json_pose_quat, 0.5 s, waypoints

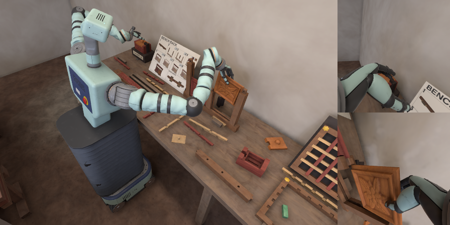R 600 -434 311, 0 -55 -83, 99 9 -6, 10, tips 13 28 105, 20 51 105, 6 50 105. L 561 338 301, 84 -23 -50, -26 -96 0, 70, tips 13 2 104, 20 -80 105, 6 -80 105. Base. Camera -235 -897 1001, 45 53 -72, 76 -66 0
{"right": {"position": [0.600, -0.434, 0.311], "rotation": [0.192, 0.640, 0.712, -0.214], "gripper": 0.010, "thumb": [0.013, 0.028, 0.105], "index": [0.020, 0.051, 0.105], "middle": [0.006, 0.050, 0.105]}, "left": {"position": [0.561, 0.338, 0.301], "rotation": [0.066, 0.858, -0.115, 0.495], "gripper": 0.070, "thumb": [0.013, 0.002, 0.104], "index": [0.020, -0.080, 0.105], "middle": [0.006, -0.080, 0.105]}, "base": [0.000, 0.000, 0.000]}

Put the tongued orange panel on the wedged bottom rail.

{"right": {"position": [0.601, -0.434, 0.321], "rotation": [0.190, 0.639, 0.713, -0.214], "gripper": 0.000, "thumb": [0.017, 0.050, 0.096], "index": [0.018, 0.040, 0.101], "middle": [0.005, 0.041, 0.101]}, "left": {"position": [0.562, 0.339, 0.301], "rotation": [0.067, 0.858, -0.115, 0.496], "middle": [0.006, -0.081, 0.105]}}
